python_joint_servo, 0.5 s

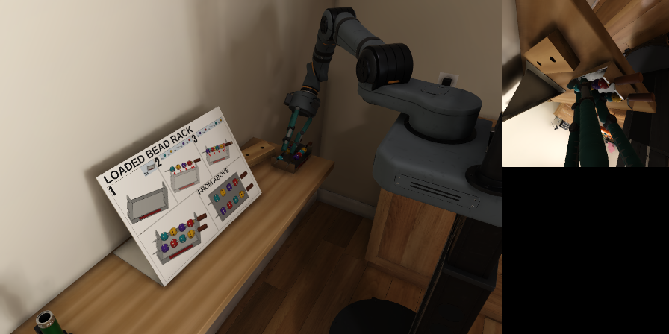R joints 10 36 76 78 12 76 -91, 511 -124 43, 1 70 -72, -2 -72 -70, 25. Torso joints 887. Base. Camera 17 854 724, 45 -68 -57, -84 -54 -2
arm.servo_j([0.178, 0.620, 1.330, 1.354, 0.201, 1.331, -1.586])
arm.gripper.move(0.025)
torso.move(0.887)
base.move(0.000, 0.000, 0.000)

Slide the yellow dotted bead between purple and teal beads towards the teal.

arm.servo_j([0.132, 0.650, 1.309, 1.415, 0.240, 1.285, -1.588])
arm.gripper.move(0.022)
